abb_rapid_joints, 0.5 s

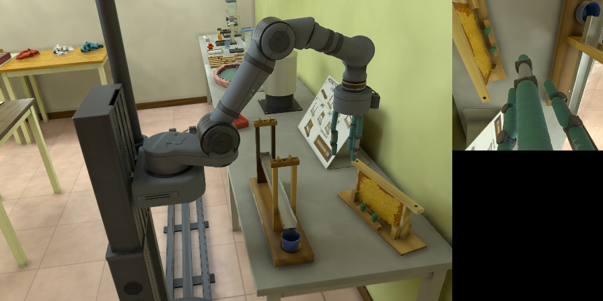R joints 21 -26 26 88 -22 78 26, 589 -21 290, -1 1 -100, -69 -73 0, 53. Torso joints 810. Base. Camera 165 -961 865, 6 87 -49, 99 -11 -7
MoveAbsJ [20.8,-25.6,26.4,87.7,-21.7,78.4,25.9], vmax, fine, tool0;
g_MoveTo 53.1;
Set_torso [810.2];
Set_base [0.0,0.0,0.0];

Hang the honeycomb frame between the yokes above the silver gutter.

MoveAbsJ [12.7,-15.0,48.3,62.3,-23.3,81.7,43.6], vmax, fine, tool0;
